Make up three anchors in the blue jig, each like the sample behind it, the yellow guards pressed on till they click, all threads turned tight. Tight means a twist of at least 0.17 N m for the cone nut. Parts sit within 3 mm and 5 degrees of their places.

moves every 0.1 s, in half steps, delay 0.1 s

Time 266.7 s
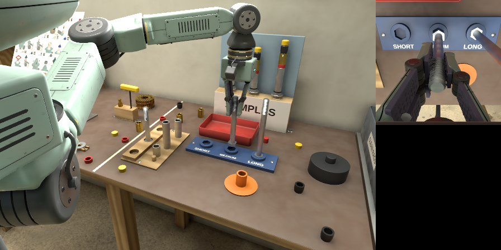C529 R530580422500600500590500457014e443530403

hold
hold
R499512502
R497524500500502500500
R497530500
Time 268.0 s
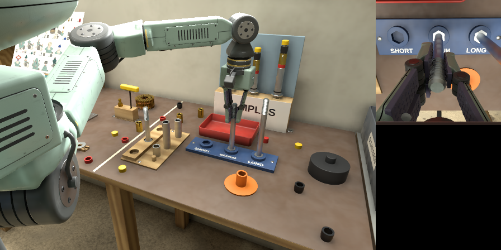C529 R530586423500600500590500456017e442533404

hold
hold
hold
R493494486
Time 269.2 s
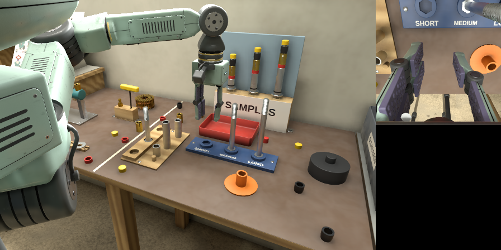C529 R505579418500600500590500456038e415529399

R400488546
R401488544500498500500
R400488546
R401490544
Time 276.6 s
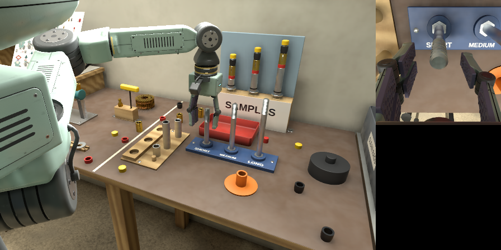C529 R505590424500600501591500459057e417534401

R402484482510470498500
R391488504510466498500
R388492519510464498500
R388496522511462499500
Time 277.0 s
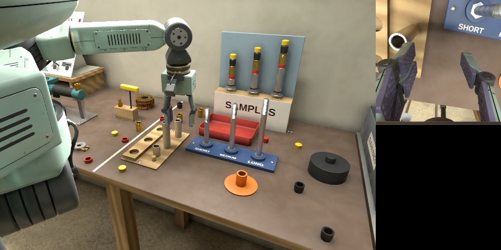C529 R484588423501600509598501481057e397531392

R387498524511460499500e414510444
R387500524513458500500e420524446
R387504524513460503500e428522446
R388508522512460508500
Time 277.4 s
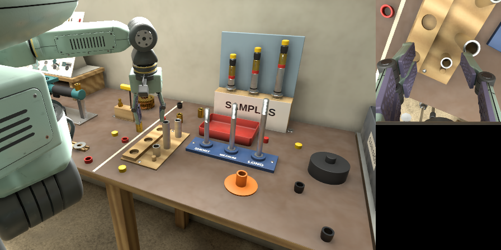C529 R461588427498598518600501509057e381534380

R385510522512460508500
R391512522512462508500
R388514522512460508500
R388512522512460508500
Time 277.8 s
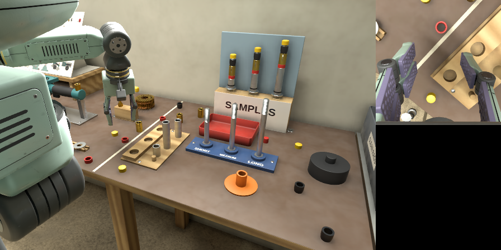C529 R438590432487596524593503537057e370534368

R389512521512460508500
R388512522512460508500
R388512522512460508500
R385514522513460509500
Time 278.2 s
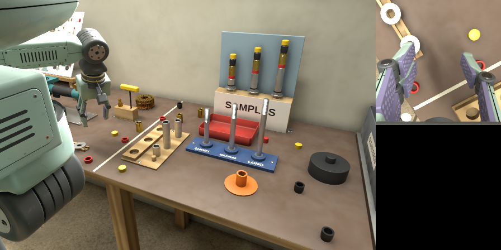C529 R415593437475593526578503562057e365534359

R389514521512462508500
R389518521512464508500
R392526521511464509500
R398534520511462509500
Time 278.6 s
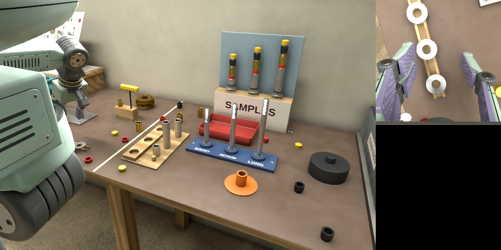C529 R392597441464590525559501581057e361535353

R417536516509466508500
R441534510506474508500
R471520506503486505500
hold
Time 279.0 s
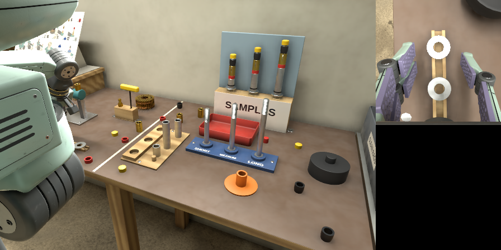C529 R379603443455587521543500590057e361537353

hold
hold
hold
R489524506e496520505
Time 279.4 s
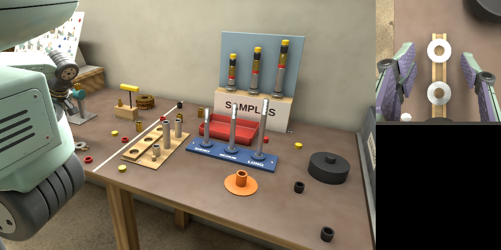C529 R379603443455587521543500590057e361537354

R480546511
R477554514
R481542513
R489522506
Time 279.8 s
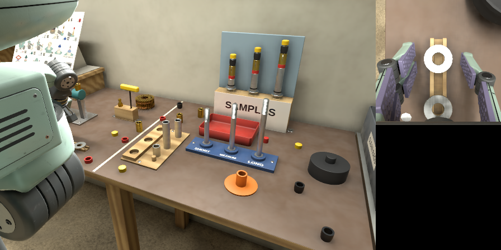C529 R375612446455587521543500590057e360543355

hold
hold
R498500499
hold
hold
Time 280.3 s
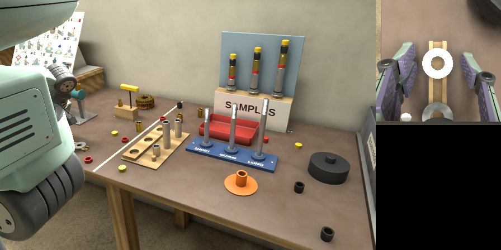C529 R375613446455587522543500590057e360544355

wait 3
R499500502500500500460
R499500502500500500460
R500500500500500500460
R500500500500500500460
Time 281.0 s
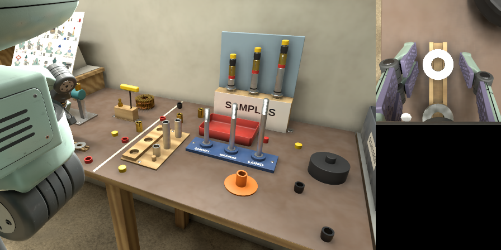C529 R374613446455587521543500590047e360543355

R500502500500500500460
R500502500500500500460
R500502500
hold
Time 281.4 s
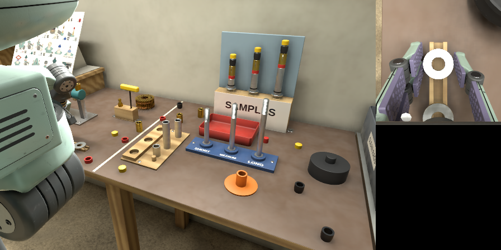C529 R374613446455587521543500590039e360543355

R503484500
R506454500
R520430499500508500500
R544424495500522500500
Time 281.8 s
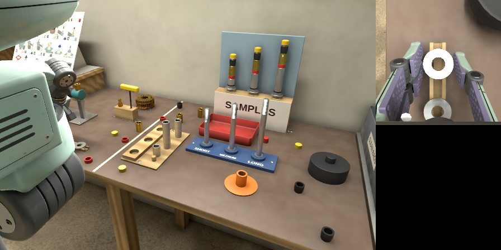C529 R376605446455587522544500590038e361539354

R572436493500532500500
R596452490500536500500e509480502
R611466491500536500500
R617476487498534499500
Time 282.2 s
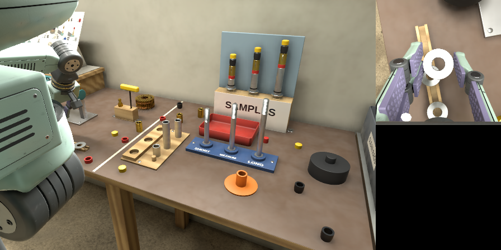C529 R394594444461586533564500577038e362534353

R618480489498536499500
R618478489500538500500
R618480489500538500500e520496535
R620480487498540499500e518526547
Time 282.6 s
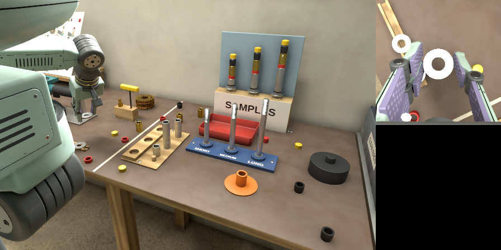C529 R418590442471586541582500557038e366531360

R618482489498538499500e519528551
R620480490500540500500e528516553
R620478487500540500500e536494550
R617480487500538500500
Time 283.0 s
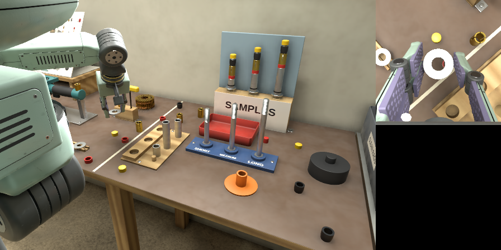C529 R442586439483586547594501533038e372534370

R618480489500538497500
R618482489498540499500
R617480487498540499500
R620480487501540498500
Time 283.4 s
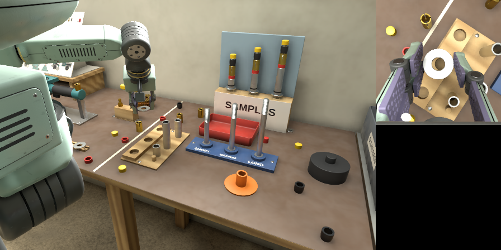C529 R467582437497587549600501506038e382531381

R620480487501538498500
R618480486500538500500
R618480486500540500500
R618480486501540498500e568506543
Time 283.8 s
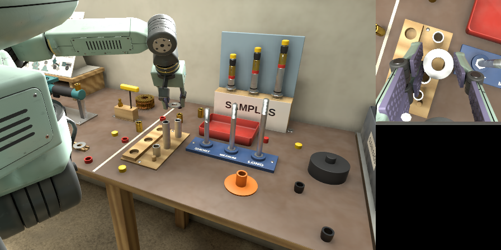C529 R491578434510587549598501478038e396530390

R607482489500536497500
R586486490498528499500
R556490493500520500500
R527494497
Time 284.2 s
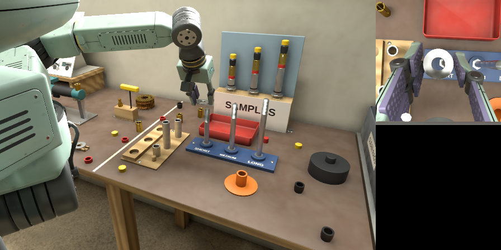C529 R509575431520587545591500459038e407530396

hold
R500500500
hold
R501508498
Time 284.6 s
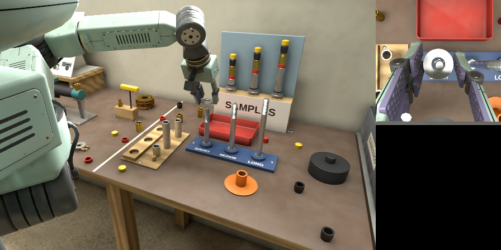C529 R510574432521587545591500458038e408530397

R500522497
R501532496
R500534497
R500538500
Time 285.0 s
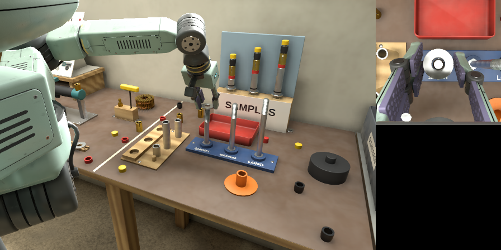C529 R510580431521587545591500458038e408532397

R500552500
R500566500
R500578500
R500580500
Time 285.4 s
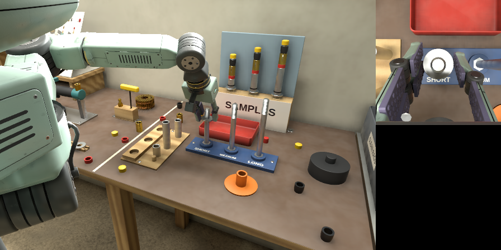C529 R510593431521587545591500458038e407538399

R498578499
R500564497e499538510
R500548500
R500528500
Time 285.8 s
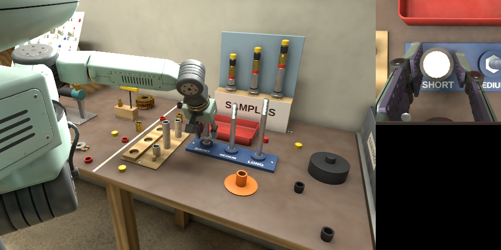C529 R510606431521587545591500458038e408545401

R500512500
hold
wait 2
R500500500500500500519
hold
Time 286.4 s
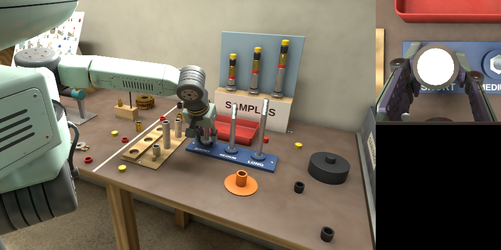C529 R510608431521587545591501458038e408545401

hold
hold
R500500500
hold
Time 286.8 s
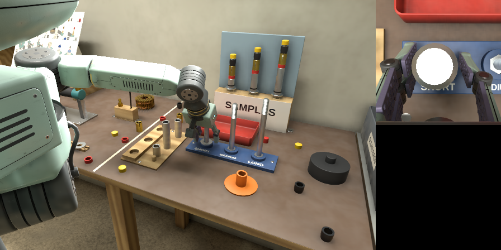C529 R510608431521587545591501458058e408545401

R498498496
R490482475
R475462452
R457448439501494498500
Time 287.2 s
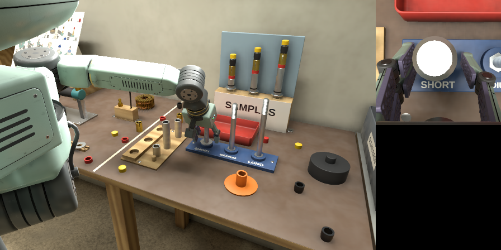C529 R509605428521587545591500458058e405543400

R442448439500488500500
R421456453498476499500
R407468473498466499500
R399482489499460502500
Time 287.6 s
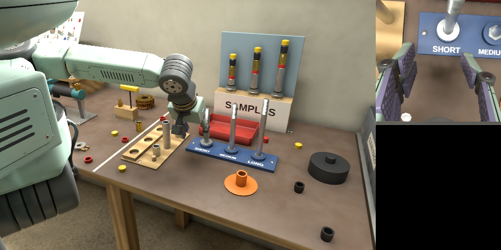C529 R496596417516586548595499469058e394536392

R396490495499458502500
R393496498499458502500e440496450
R391500501500458500500e438502446
R394504503500460500500e442504445
